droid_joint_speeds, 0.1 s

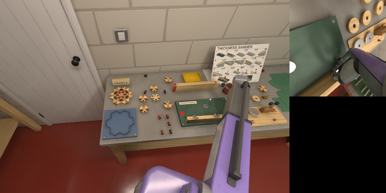R joints 13 81 237 -17 -102 32, 641 -169 45, -72 28 -63, 31 -69 -65, 2, tips 15 32 122, 16 62 122, 6 36 86, -8 31 78, -18 32 70. Torso joints 699. Base. Camera 27 194 831, 57 20 -80, 33 -94 0

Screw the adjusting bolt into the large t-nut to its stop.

[-0.36, -0.08, -0.194, -1.02, 0.64, 1.05, 1.00, 0.009, 0.047, -0.018, 0.012, -0.050, -0.011, 0.010, -0.008, -0.036, -0.002, -0.012, -0.023, 0.012, -0.001, -0.036, 0.000, 0.000, 0.000, 0.00]
